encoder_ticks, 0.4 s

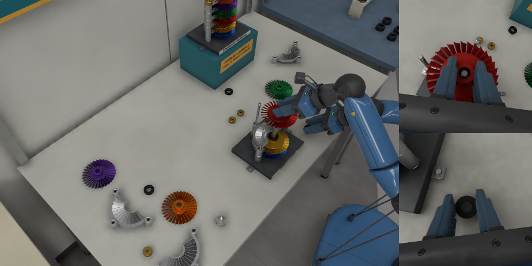R joints -20 -17 108 -14 -47 -160, 468 -116 19, 71 7 -71, 10 -100 0, 32. L joints -29 8 118 -21 -85 -156, 559 37 216, 71 1 -71, 1 -100 0, 27. Torso joints 705. Base. Camera 425 783 1004, 30 -54 -78, -88 -48 -1
1819,1852,3272,1886,1512,228,32,1714,2145,3387,1812,1075,273,27,705,0,0,2048

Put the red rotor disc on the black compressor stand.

1819,1852,3272,1886,1512,228,0,1715,2134,3378,1812,1094,279,0,705,0,0,2048
